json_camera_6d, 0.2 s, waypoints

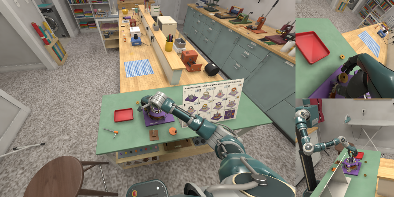R -11 69 761, 0 63 77, -51 -67 54, 35, tips 16 22 124, 24 72 125, 6 73 126, -10 40 66, -21 39 59. Base. Head -10 50. Camera 731, 0 -64 -77
{"arm": {"position": [-0.011, 0.069, 0.761], "rotation": [-0.859, 0.394, -0.328, -0.512, -0.666, 0.542], "gripper": 0.035, "thumb": [0.016, 0.022, 0.124], "index": [0.024, 0.072, 0.125], "middle": [0.006, 0.073, 0.126], "ring": [-0.010, 0.040, 0.066], "little": [-0.021, 0.039, 0.059]}, "base": [0.000, 0.000, 0.000], "head": [-0.176, 0.873]}

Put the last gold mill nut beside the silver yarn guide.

{"arm": {"position": [-0.011, 0.069, 0.761], "rotation": [-0.859, 0.394, -0.327, -0.513, -0.666, 0.542], "gripper": 0.025, "thumb": [0.015, 0.026, 0.124], "index": [0.024, 0.063, 0.125], "middle": [0.006, 0.067, 0.125], "ring": [-0.010, 0.040, 0.066], "little": [-0.021, 0.039, 0.059]}, "base": [0.000, 0.000, 0.000], "head": [-0.175, 0.873]}
